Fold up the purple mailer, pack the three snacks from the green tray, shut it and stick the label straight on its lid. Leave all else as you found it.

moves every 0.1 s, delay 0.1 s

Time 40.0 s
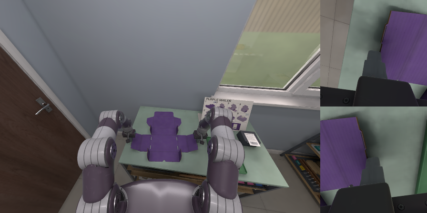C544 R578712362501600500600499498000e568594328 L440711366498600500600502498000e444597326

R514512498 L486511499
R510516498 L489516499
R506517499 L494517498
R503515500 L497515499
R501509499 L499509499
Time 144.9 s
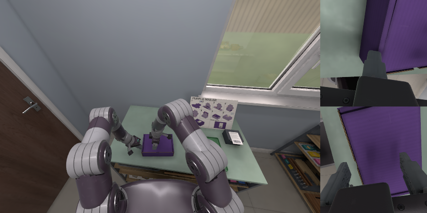C544 R493686347488599509504491600084e515571312 L464704346543590509590457500000e442586320

R567491506511503497500
R556496505511506499500
R545497503510510501500
R541497502509511502500
R538498502507510502500
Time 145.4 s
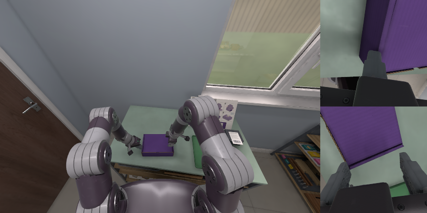C544 R521682350492595529516473595084e532563307 L464704345543590508590457500000e442586320

R530499502505508502500
R521499502505506501500
R516498502505505500500
R514498501504505500500
R514498500504505500500
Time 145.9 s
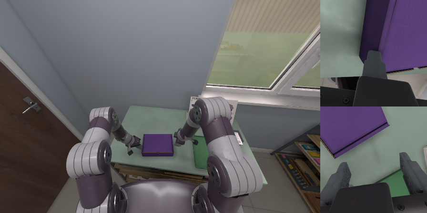C544 R533681351493592539529464589084e540562306 L464704346543590508590457500000e442586320

R515499500504505500500
R515499501504505500500
R516498502504505499500
R515498501504505499500
R513499500504504501500
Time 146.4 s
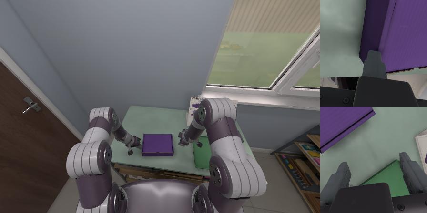C544 R541680352497589546537458583084e544562306 L464704346543590508590457500000e442586320

R514499501504505501500
R533497504510511500500
R557495506518518500500
R571493506521514501500
R571493506521506503500
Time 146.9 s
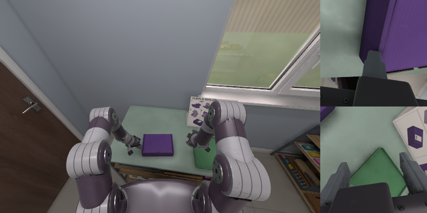C544 R561679354507577563552444564084e553565306 L464704346543590508590457500000e442586320

R569494506522498505500
R567493505524493505500
R569495500526489502500
R571498495528486497500
R569504488526485492500
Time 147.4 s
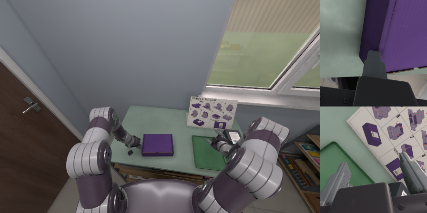C544 R598676357494543590551424540084e590580298 L464704345543590508590457500000e442586320

R563510482522486488500
R560516477515492487500
R559522474509500488500
R559526475506506488500
R559529478504509487500
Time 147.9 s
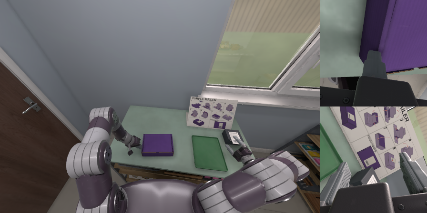C544 R632684346485516598529406520084e614609282 L464704346542590508591458500000e441586320

R552533488504508484500
R543537499505505481500
R531533503504503483500e477575492
R515517502502503490500e476547494
R504504500
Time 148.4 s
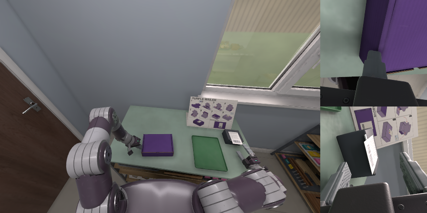C544 R654701342495510599505401511084e614641274 L464704346542590508591458500000e441586320

hold
hold
hold
hold
R498499501
R498499502
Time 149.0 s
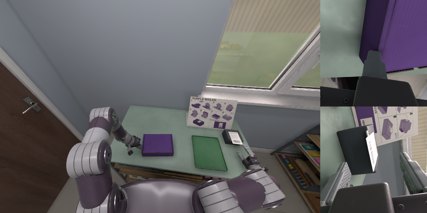C544 R655702343498510599502401510084e612645273 L464704346542590508591457500000e441586320

hold
hold
hold
R501504511500499500460
R504508523500498500460
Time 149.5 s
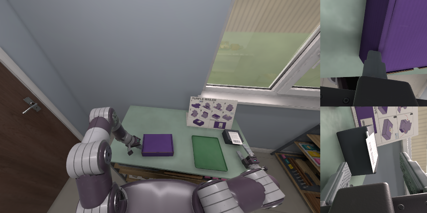C544 R655702344498510599502401510084e612645274 L464704346542590509590457500000e441586320

R503507524500499500465
R502504519
R501502516e500507509 Le502503502
R501501514
R500500508
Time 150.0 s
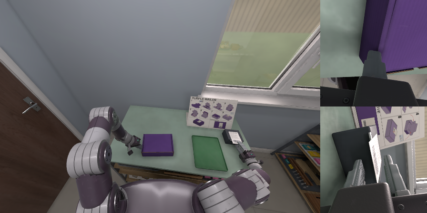C544 R657705355496510599502401510035e610654279 L464703346542590508590457500000e441585321

R500499502
hold
hold
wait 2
R499498499
hold
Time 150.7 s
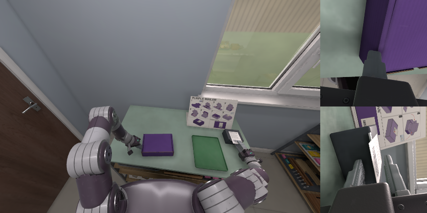C544 R657705356496510599502401510035e610655280 L464703346542590508590457500000e441585321

hold
R499499499
hold
hold
R499499500500500500465
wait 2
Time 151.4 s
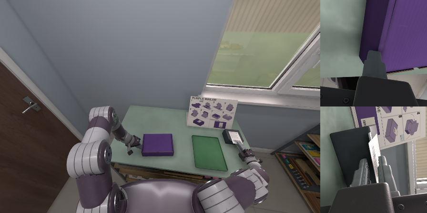C544 R657705356496510599502401510004e610655280 L464703346542590508590457500000e441585321

hold
R499498498
R499488496498500500500
R498474494497500500500
R497462494496499500500
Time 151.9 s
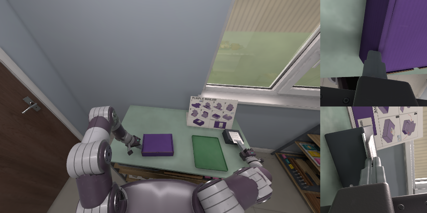C544 R657701355497511599502401511000e611650280 L464703345542590508591458500000e441585320

R487459496495499501500
R469464498494498501500
R451474499495497501500
R439484500496496500500e483453507 Le502503499
R433491501497495500500
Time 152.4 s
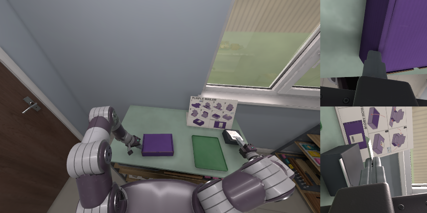C544 R642684354496519598503402520000e610619282 L464703346542590509590457500000e441586321

R431494501497495501500
R431495500497496501500
R431494500497496500500
R432494500497496500500
R430494500497496501500
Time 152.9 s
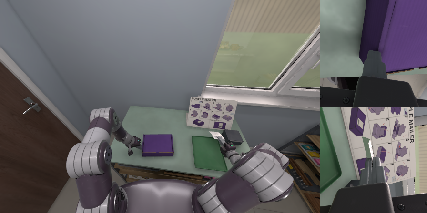C544 R606683354490526596501403526000e597603286 L464705346542590508590457500000e442587320

R431494500497496501500
R431494500497496501500
R432495500497496501500
R434496499497496501500
R435498498497497500500
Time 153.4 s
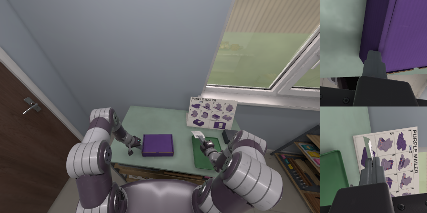C544 R570680354485532593501406533000e578594294 L464705346542590508590457500000e442587320

R437499498497498500500
R439501497496498501500
R442502496496499501500
R443503496496499501500
R444504496496499500500
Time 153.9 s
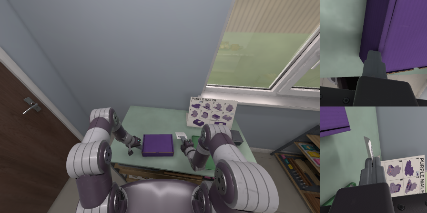C544 R538681352483539590500408540000e551590301 L464705346543590508590457500000e442587320

R444505496495499500500
R444505496495499500500
R445504496495500501500
R445504496495500501500
R458503496496499500500
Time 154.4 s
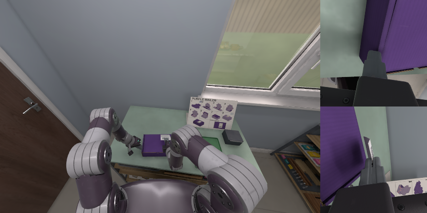C544 R508684351483547587501412548000e523588297 L464705346543590508590457500000e442587320

R480501497
hold
R501499500
hold
hold
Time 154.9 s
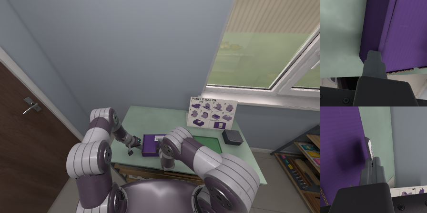C544 R500685350483549585500413550000e516588294 L464705346543590508590457500000e442587320

hold
hold
R501500500
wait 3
R502505500
R503511501
R503515499e494514510 Le501503499
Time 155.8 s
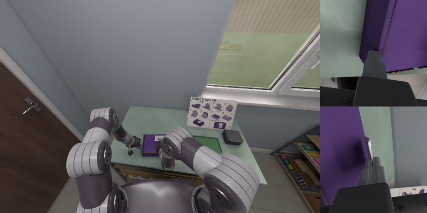C544 R501685350482549585500413550000e516589295 L464705346543590508590457500000e442587320

R502516496
R501517493
R500517493
R500517493
R501516494
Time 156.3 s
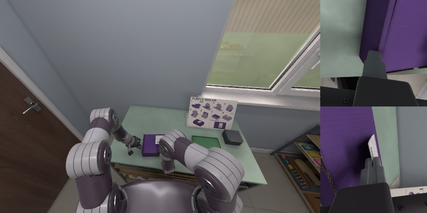C544 R502695349483549585500413550000e513597297 L464705346543590508590457500000e442587320

R501514495
R500512496
R500507497
hold
hold
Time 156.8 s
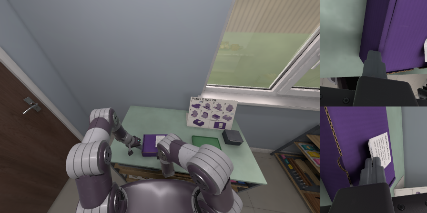C544 R502702347483549586500413549000e511605298 L464705345543590508590457500000e442587320

hold
hold
hold
R500499499500500500515
hold
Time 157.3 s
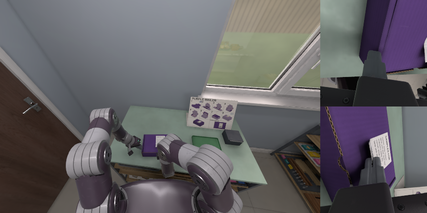C544 R502702346483549585500413550000e511605298 L464705346543590508590457500000e442587320

hold
hold
R500498498498498501500
R500495494495494500500
R501489489493490499500
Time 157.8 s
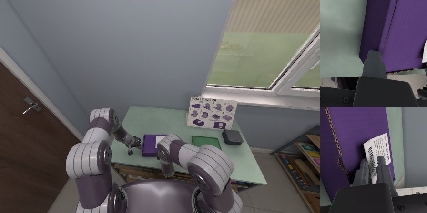C544 R502701346482550585500414550016e511604298 L464705346543590508590457500000e442587320

R505483486491486499500
R513477488491484499500
R525473494494486499500
R537475500497491499500 L501497500
R549481505 L501484501
